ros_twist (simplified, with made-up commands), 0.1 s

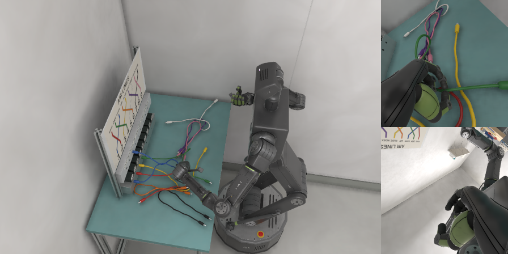R 200 -234 318, 16 11 98, 32 94 -15, 17, tips 17 24 107, 17 69 108, 6 44 74, -10 40 66, -21 39 59. L 407 167 16, -11 -1 -99, -19 98 1, 0, tips 18 -36 106, 21 -52 108, 7 -45 63, -10 -43 56, -22 -42 51. Base. Camera 179 1235 1746, 12 -63 -77, -99 -17 -2

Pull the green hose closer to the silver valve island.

right_twist: {linear: {x: 0.000, y: 0.000, z: 0.000}, angular: {x: 0.00, y: 0.00, z: 0.00}}
right_gripper: {position: 0.018}
right_thumb: {thumb_x: 0.000, thumb_y: 0.000, thumb_z: 0.000}
right_index: {index_x: 0.000, index_y: 0.000, index_z: 0.000}
right_middle: {middle_x: 0.000, middle_y: 0.000, middle_z: 0.000}
right_ring: {ring_x: 0.000, ring_y: 0.000, ring_z: 0.000}
right_little: {little_x: 0.000, little_y: 0.000, little_z: 0.000}
left_twist: {linear: {x: 0.000, y: 0.000, z: 0.000}, angular: {x: 0.00, y: 0.00, z: 0.00}}
left_gripper: {position: 0.000}
left_thumb: {thumb_x: 0.000, thumb_y: 0.000, thumb_z: 0.000}
left_index: {index_x: 0.000, index_y: 0.000, index_z: 0.000}
left_middle: {middle_x: 0.000, middle_y: 0.000, middle_z: 0.000}
left_ring: {ring_x: 0.000, ring_y: 0.000, ring_z: 0.000}
left_little: {little_x: 0.000, little_y: 0.000, little_z: 0.000}
cmd_vel: {linear: {x: 0.000, y: 0.000}, angular: {z: 0.00}}
